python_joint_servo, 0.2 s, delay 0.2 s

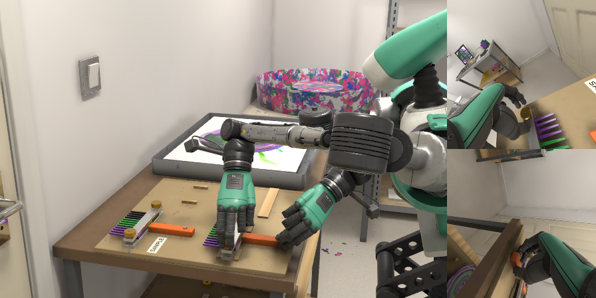R joints 97 -9 -93 106 25 -74 17, 382 269 33, 76 0 -65, 0 100 0, 15, tips 15 30 125, 23 64 127, 6 56 124, -10 42 57, -22 41 52. L joints 143 54 -130 108 87 -108 143, 489 345 59, 0 0 -100, 17 -99 0, 33, tips 15 -23 124, 24 -71 126, 6 -71 125, -10 -40 66, -22 -40 59. Torso joints 153. Base. Camera 243 1273 577, 25 -91 -32, -96 -26 0
right.servo_j([1.688, -0.164, -1.619, 1.855, 0.439, -1.293, 0.291])
right.gripper.move(0.015)
right.move_thumb(0.015, 0.030, 0.125)
right.move_index(0.023, 0.064, 0.127)
right.move_middle(0.006, 0.056, 0.124)
right.move_ring(-0.010, 0.042, 0.057)
right.move_little(-0.022, 0.041, 0.052)
left.servo_j([2.499, 0.941, -2.263, 1.885, 1.521, -1.878, 2.497])
left.gripper.move(0.033)
left.move_thumb(0.015, -0.023, 0.124)
left.move_index(0.024, -0.071, 0.126)
left.move_middle(0.006, -0.071, 0.125)
left.move_ring(-0.010, -0.040, 0.066)
left.move_little(-0.022, -0.040, 0.059)
torso.move(0.153)
base.move(0.000, 0.000, 0.000)

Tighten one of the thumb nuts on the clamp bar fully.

right.servo_j([1.687, -0.165, -1.621, 1.853, 0.440, -1.291, 0.290])
right.gripper.move(0.000)
right.move_thumb(0.017, 0.039, 0.122)
right.move_index(0.022, 0.056, 0.125)
right.move_little(-0.021, 0.041, 0.053)
left.servo_j([2.496, 0.947, -2.267, 1.895, 1.513, -1.874, 2.499])
left.move_middle(0.006, -0.070, 0.126)
